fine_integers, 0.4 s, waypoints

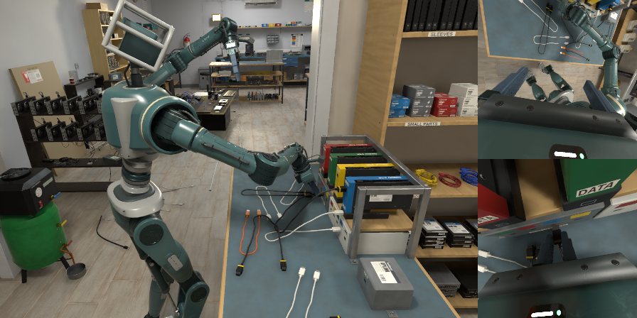R 598 -341 880, 43 -27 -86, -57 -82 -3, 17. L 453 10 1330, -9 -43 -90, -59 -71 40, 110. Base. Camera -287 -1109 1514, 51 77 -39, 83 -56 -3
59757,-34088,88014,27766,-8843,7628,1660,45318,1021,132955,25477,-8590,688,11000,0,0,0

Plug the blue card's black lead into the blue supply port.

60688,-34611,88014,27764,-8847,7654,0,45313,1015,132957,25477,-8590,686,11000,6,-4,1
